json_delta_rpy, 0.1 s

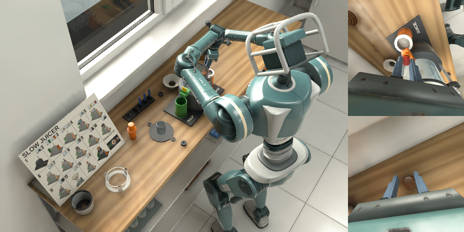R 739 -166 878, 64 6 -76, 11 -99 1, 40. L 508 -31 968, 7 13 -99, -91 42 -1, 18. Base. Camera -565 865 2271, 53 -34 -78, -55 -84 0

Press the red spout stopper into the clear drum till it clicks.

{"left": {"grip": 0.00}}
